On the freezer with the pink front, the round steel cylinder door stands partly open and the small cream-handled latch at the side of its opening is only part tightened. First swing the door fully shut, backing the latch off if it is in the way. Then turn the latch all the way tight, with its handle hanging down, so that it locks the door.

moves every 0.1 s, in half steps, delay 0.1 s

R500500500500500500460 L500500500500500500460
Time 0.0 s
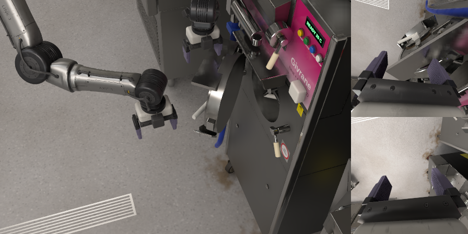C552 R477759443500600500595500530094e399712468 L514751512500600500595500531094e526707593

R487506499497498500460 L489496492496500499460
R469514495490496499460 L471492478493500496460
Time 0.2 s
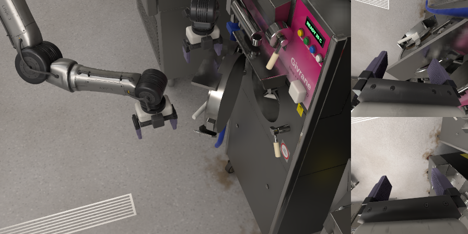C552 R477759443500600500595500530094e399712468 L514751512500600500595500531094e526707593

R439526491483492498460 L445490464487500493460
R418536490476488499463 L424490449479500491460
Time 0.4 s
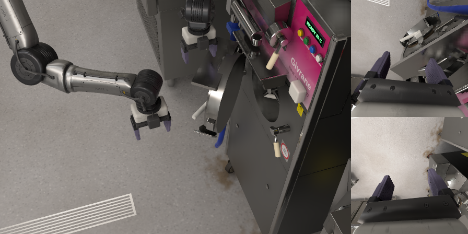C552 R473761443501600495595501532077e396713468 L510750509502600496595499531078e524709591

R405542495472486501500 L408496448474500489460
R402542498469484501500 L404504453470500488460
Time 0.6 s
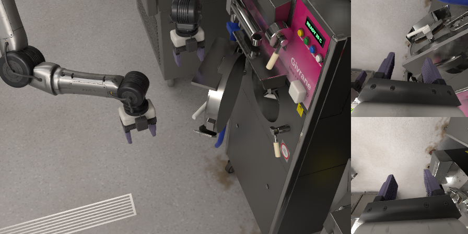C552 R463766442501599485593504537059e386716469 L501749503506599487595498531060e519713588

R405540501468484502500 L406518465467502488460
R407538505468484505500e404502511 L406532479467502488460
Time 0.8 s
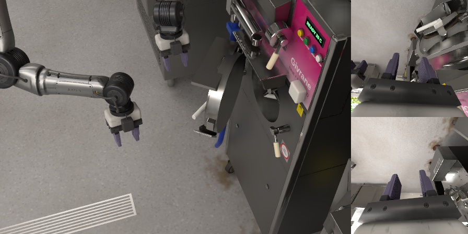C552 R452770441502596473590510542044e374718470 L490750498511596476595497531042e511717586

R408536506468484505500e405496512 L412546496466504489462
R405534506469484503500e408494517 L420560509466506489500
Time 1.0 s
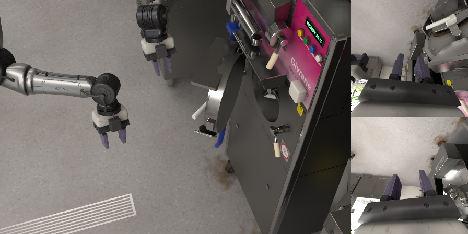C552 R442774442503592461587517546044e363718472 L480754496515592464595496531024e503719588

R408532509469484503500e411490523 L430570524464508491500
R408530509468484502500e416488524 L436574535465510494500
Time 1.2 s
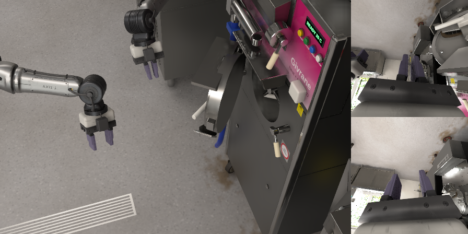C552 R431778443504587451584523549044e353717474 L472761497518586452596496529006e498718593

R408528509468482502500e418482524 L443574542467512496500
R404526508469482503500e421478524 L449572545467514499500e475478540
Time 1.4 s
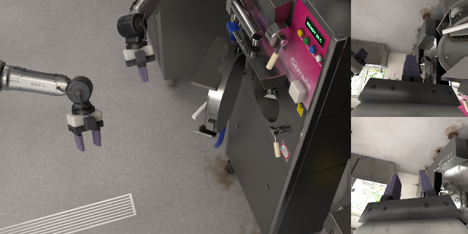C552 R421781444507580441581530550044e344716476 L465769501518578440597498525000e493715598

R415520505473484502500e433480521 L458560540470514502500
R436516503479488499500e451484517 L472540529480514503500
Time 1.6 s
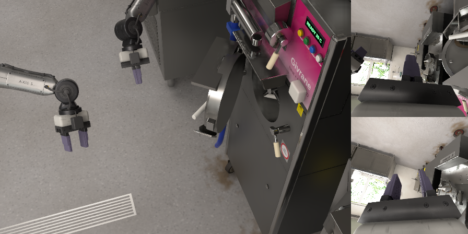C552 R411784444510573433577537552044e335714479 L459776505514570430598500520000e490713602

R463508501487494499500 L488520516489510503500
R486502497
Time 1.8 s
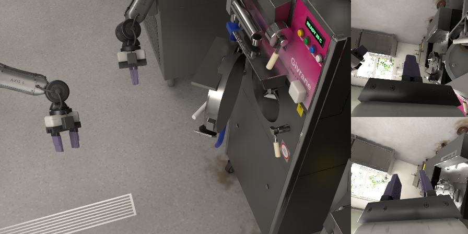C552 R405785445513568428575541552044e329712481 L457780508510566425599503516000e488712605

R499500499 L500502503
R500500500500500500500
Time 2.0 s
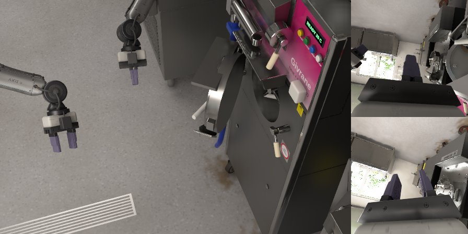C552 R404785445514567427575541552044e328711481 L457780508509565424599503515000e489711605

hold
hold
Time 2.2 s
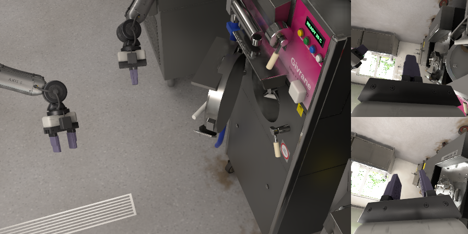C552 R404785445514567427575541552044e328711481 L456780508509565425599503515000e488711605

B501500502
B502500507
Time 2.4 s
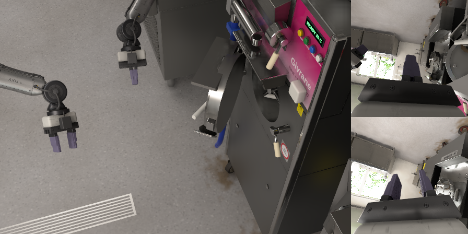C552 R404785445514567427575541552044e328711481 L456780508509565425599503515000e488711605

L501500499 B504500513
B506500519
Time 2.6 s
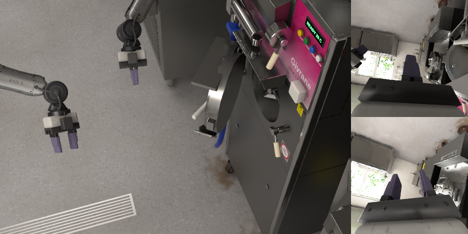C552 R405785444515567428574541553044e328711480 L457780508510565425599503516000e488711605

B509499526
B511499533
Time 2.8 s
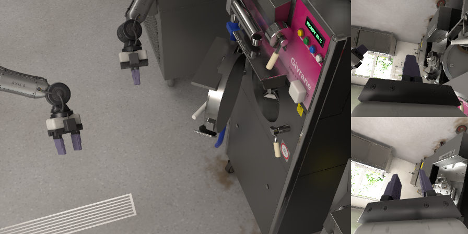C552 R409785442517567428572541556044e331711476 L459780508513565425598503519000e487711606

B513499539
B515498544
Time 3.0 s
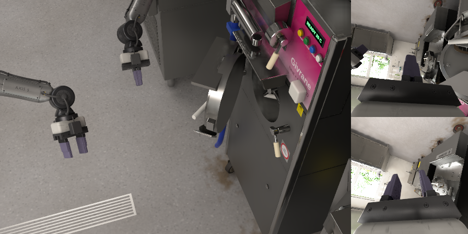C552 R415785438521567429569541559044e335711469 L461780507517565426597503525000e484711606

B517498550
B520497555
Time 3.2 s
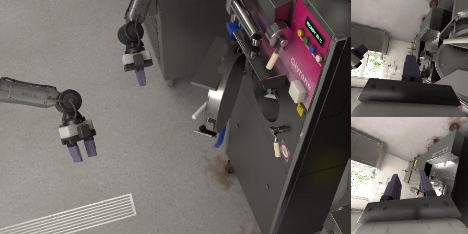C552 R423785435526567431565541564044e340711460 L464780506522565427595503531000e480711607

B522494560
B524493564
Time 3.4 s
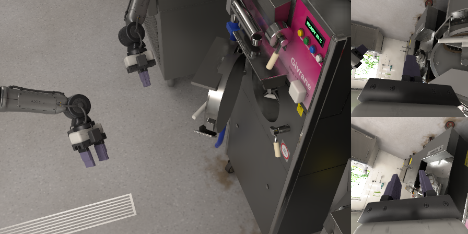C552 R433785431532567433559541570044e348711449 L468780505528565430592503540000e475711607

B526492568
B527489572
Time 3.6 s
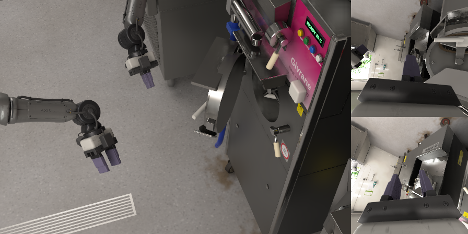C552 R444785426538567437552541575044e358711437 L471780504535565433587503549000e469711606

B528487576
B529486578
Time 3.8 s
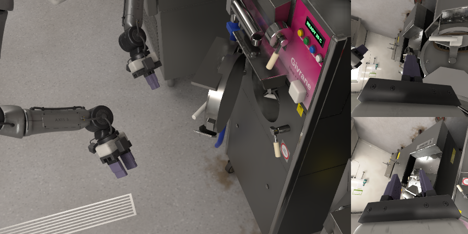C552 R457785422545567442543541581044e370711423 L475780502542565437581503558000e462711604

B530483580
B529480582
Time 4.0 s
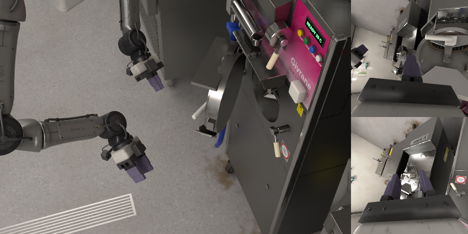C552 R471785419552567448533541585044e384711410 L479780501550565443574503568000e453711600

B528478583
B527476583
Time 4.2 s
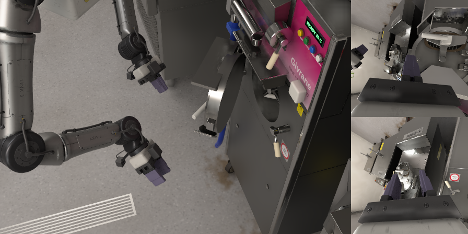C552 R485785417558567455522541589044e399711397 L482780499557565449564503576000e444711595

B526474583
B524473583
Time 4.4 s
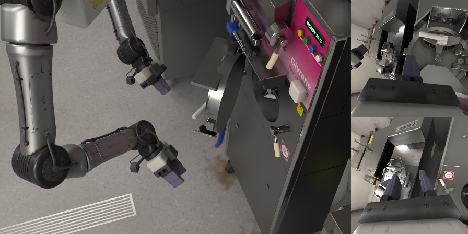C552 R498785416564567463510541591044e416711386 L484780498563565457554503584000e435711588

B521472582
B519471581
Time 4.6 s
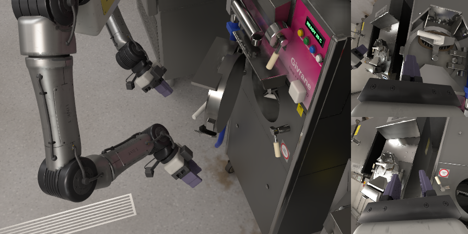C552 R510785417568567471498541591044e433711376 L486780496568565465543503590000e426711579

B516472579
B514473576
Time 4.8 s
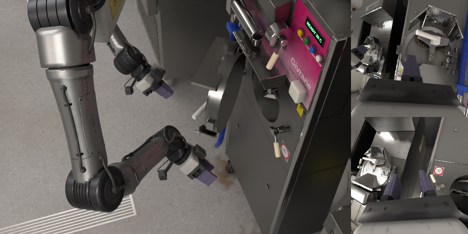C552 R520785419571567480487541590044e449711369 L487780494571565474531503595000e417711569

B512474573
B509474570
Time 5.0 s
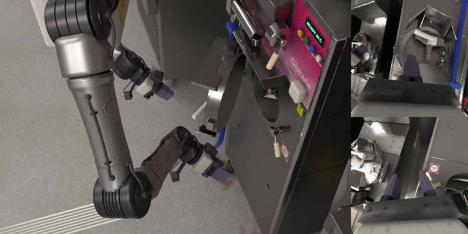C552 R528785422573567488477541588044e464711364 L487780493574565483520503598000e409711559

B506476566
B505478561
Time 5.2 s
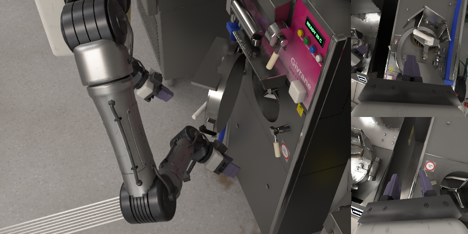C552 R535785425574567496467541585044e478711361 L486780492575565491510503599000e401711549

B504480557
B503482552
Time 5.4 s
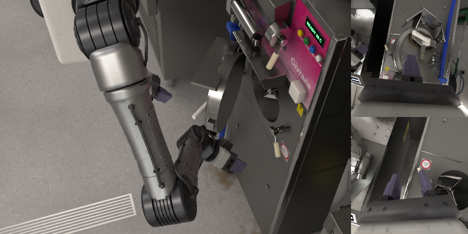C552 R540785429574567503460541582044e489711360 L485780491576565498500503600000e395711539

B502485546
B501487541
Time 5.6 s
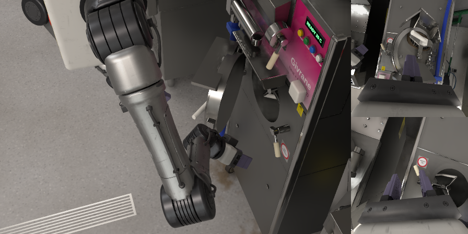C552 R543785433573567508453541578044e499711360 L484780490576565503493503600000e391711531

B500489535
B499491529
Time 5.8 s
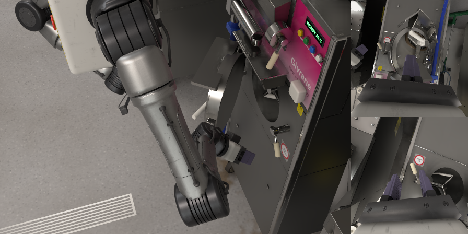C552 R546785436573567513449541575044e507711361 L483780490576565508487503599000e387711524

B500494522
B500496515
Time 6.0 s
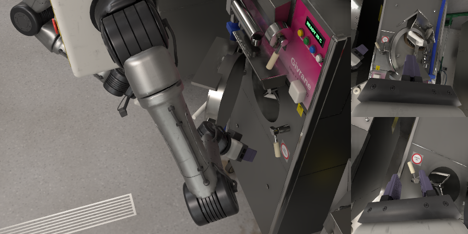C552 R547785438572567516446541573044e511711361 L482780489575565511482503598000e384711519

B500497509
hold
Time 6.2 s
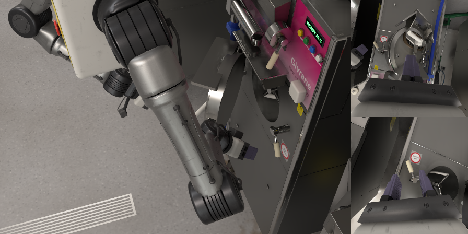C552 R548785440572567517444541572044e514711362 L482780489575565513480503598000e383711517

hold
hold
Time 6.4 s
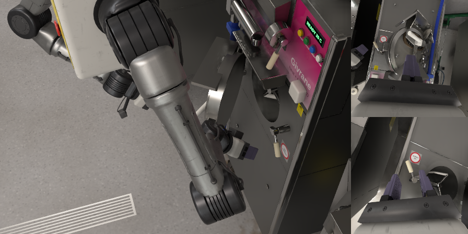C552 R548785440572567518444541572044e515711362 L482780489575565513480503598000e383711516

hold
hold
